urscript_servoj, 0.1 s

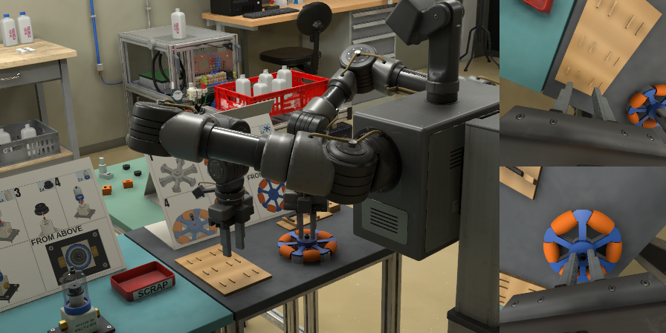R joints 102 -8 -116 101 -61 7 69, 425 30 890, 0 0 -100, -78 -62 0, 19. L joints 106 40 -114 126 -72 2 5, 429 266 932, 0 0 -100, 19 -98 0, 37. Torso joints 732. Base. Camera -805 1187 1697, 73 -58 -34, -64 -77 -5
servoj([1.7852, -0.1391, -2.0182, 1.7609, -1.0636, 0.1193, 1.2120]) # right
rq_move(210) # right
servoj([1.8463, 0.6947, -1.9906, 2.1993, -1.2553, 0.0335, 0.0906]) # left
rq_move(170) # left
set_torso([0.732])
set_base([0.000, 0.000, 0.0000])

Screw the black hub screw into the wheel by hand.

servoj([1.8371, -0.1627, -2.0875, 1.7704, -0.9721, 0.1517, 0.6894]) # right
set_base([0.000, 0.000, 0.0001])
